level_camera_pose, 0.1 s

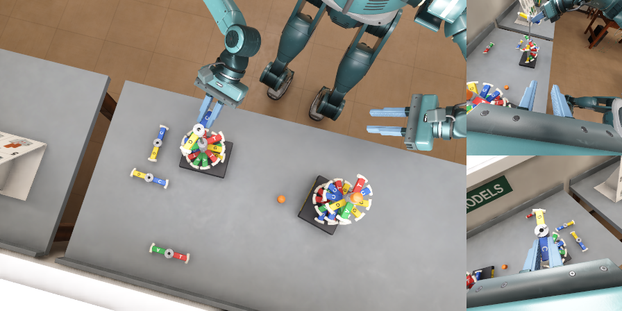R -59 801 255, -41 66 -63, -84 0 55, 15. L 331 752 237, -79 58 21, 26 0 96, 30. Base. Camera 1110, 1 98 20, 100 -1 0
R485700314459566437416500555015 L583688309421558521526500596030 B500500500

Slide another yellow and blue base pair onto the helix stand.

R485702314459566437416500555000
